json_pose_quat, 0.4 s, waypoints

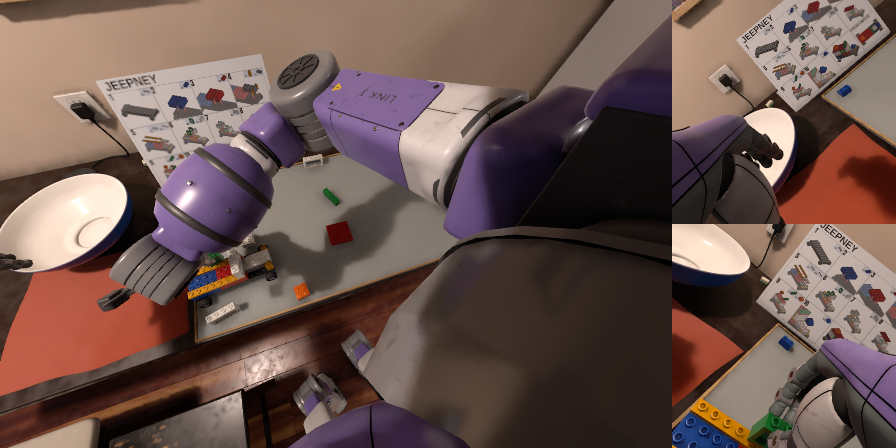R 438 51 123, 3 0 -100, 96 -27 3, 10, tips 14 33 124, 24 58 125, 6 59 126, -10 44 56. L 515 309 222, 0 0 -100, -87 50 0, 96, tips 15 12 123, 21 -106 124, 4 -106 125, -13 -107 122. Base. Head -41 61. Camera 120 -43 585, 37 -32 -87, -66 -75 0
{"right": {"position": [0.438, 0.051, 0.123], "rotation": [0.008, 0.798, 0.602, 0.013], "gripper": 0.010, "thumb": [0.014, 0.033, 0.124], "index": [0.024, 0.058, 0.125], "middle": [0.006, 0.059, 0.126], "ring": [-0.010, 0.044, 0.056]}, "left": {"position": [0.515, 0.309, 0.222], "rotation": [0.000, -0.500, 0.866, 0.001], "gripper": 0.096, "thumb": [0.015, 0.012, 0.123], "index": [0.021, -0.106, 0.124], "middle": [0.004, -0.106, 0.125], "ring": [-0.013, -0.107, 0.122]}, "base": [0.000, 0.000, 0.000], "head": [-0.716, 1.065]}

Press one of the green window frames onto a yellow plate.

{"right": {"position": [0.438, 0.050, 0.119], "rotation": [0.009, 0.812, 0.584, 0.009], "gripper": 0.000, "thumb": [0.016, 0.051, 0.118], "index": [0.023, 0.050, 0.123], "middle": [0.005, 0.050, 0.122]}}
